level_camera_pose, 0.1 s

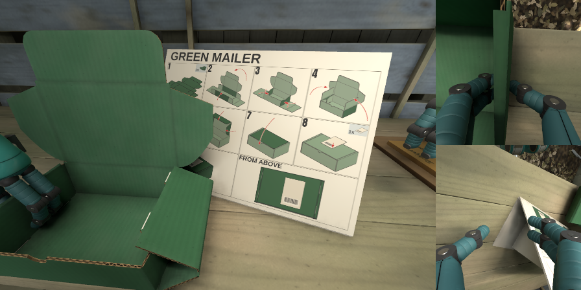R 314 132 216, -39 92 -4, -90 -39 -20, 57, tips 0 -37 145, 12 37 147, -12 37 147. L -310 254 201, 8 100 -1, -99 8 8, 3, tips 0 8 142, 12 -13 145, -12 -13 145. Base. Head -20 30. Camera 1059, 0 50 86, 100 0 0
R578533304461592496410461480057t500500500i500500500m500500500 L422564300508600499401508508003t500500500i500500500m500500500 B500500500 E500500

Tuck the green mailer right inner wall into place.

R566535301454589497412454491057 L422564300507600499401507508000t500480487i500511497m500513495
